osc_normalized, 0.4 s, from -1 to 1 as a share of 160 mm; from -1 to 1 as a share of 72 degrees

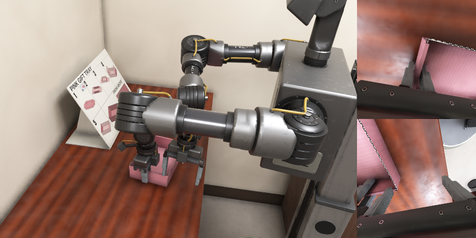R 376 118 63, 3 22 -98, -100 -1 -3, 110. L 504 123 19, 0 0 -100, 1 -100 0, 14. Base. Camera 166 918 830, 23 -81 -54, -95 -31 6

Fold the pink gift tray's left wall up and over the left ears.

[0.001, -0.001, 0.104, 0.000, 0.000, 0.000, -1.00, 0.001, 0.002, 0.046, 0.000, 0.000, 0.000, 0.26, 0.000, 0.000, 0.000]
